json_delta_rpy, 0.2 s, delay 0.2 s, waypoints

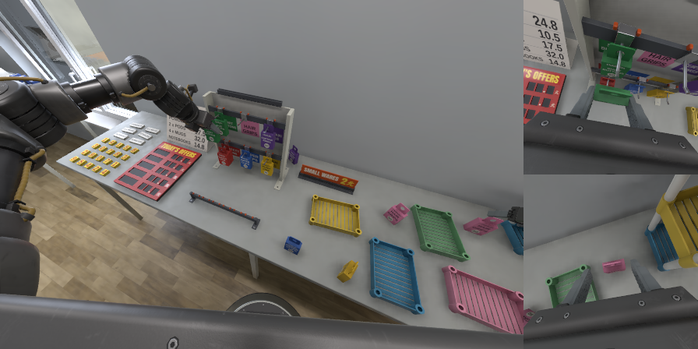R 458 -825 135, 52 -23 -82, -41 -91 0, 69. L 702 242 289, 53 -21 -82, -35 -94 1, 53. Base. Camera 129 4 691, 65 4 -76, 6 -100 0

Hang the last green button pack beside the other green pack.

{"right": {"position": {"x": -0.7, "y": -2.2, "z": -7.3}, "rotation": {"roll": -0.1, "pitch": -0.3, "yaw": 0.4}}, "left": {"position": {"x": 9.3, "y": -1.7, "z": 0.8}, "rotation": {"roll": 0.2, "pitch": -0.1, "yaw": 0.1}, "grip": 0.46}, "base": {"forward": 0.2, "left": 0.0, "turn_left": 0.0}}
